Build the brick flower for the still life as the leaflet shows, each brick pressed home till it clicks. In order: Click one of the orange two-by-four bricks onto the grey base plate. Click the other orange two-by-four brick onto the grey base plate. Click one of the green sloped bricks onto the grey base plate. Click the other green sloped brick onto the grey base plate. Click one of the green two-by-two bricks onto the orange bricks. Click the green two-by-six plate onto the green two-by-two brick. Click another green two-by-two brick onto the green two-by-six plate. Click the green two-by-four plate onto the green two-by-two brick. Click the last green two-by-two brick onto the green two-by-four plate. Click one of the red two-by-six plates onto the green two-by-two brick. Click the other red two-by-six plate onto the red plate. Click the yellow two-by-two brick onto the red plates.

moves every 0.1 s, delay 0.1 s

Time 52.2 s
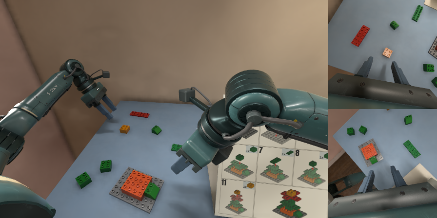C530 R517568309466590528564500577046e605538270 L454587381550587499497500400052e408564314 E524531

R540465501503516503500 L549503492500518501500
R540465501504515503500 L548503492500519501500
R541465501503515503500 L548503492500519502500
R541465501503515502500 L548503493501518502500e532495516
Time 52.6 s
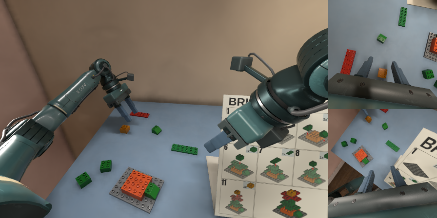C530 R533554309469587539579500562046e613534261 L473589378546588486472500404052e418565320 E524531

R541465501504515502500 L547504493501518502500
R541466501504515502500 L543506493501517501500
R540467500504515502500 L531510495501512501500e521494508
R538468501504514501500 L517514498500506500500
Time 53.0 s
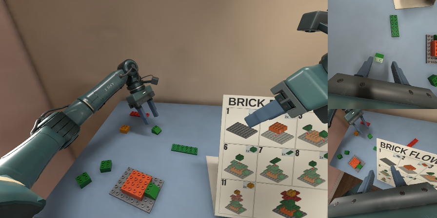C530 R551539309476583550591501542046e621529250 L492591375539589476448500414052e432563326 E524531

R529475501503511500500 L505511500500502500500
R519484500502507500500 L501508500
R510492500501504500500
L500501500
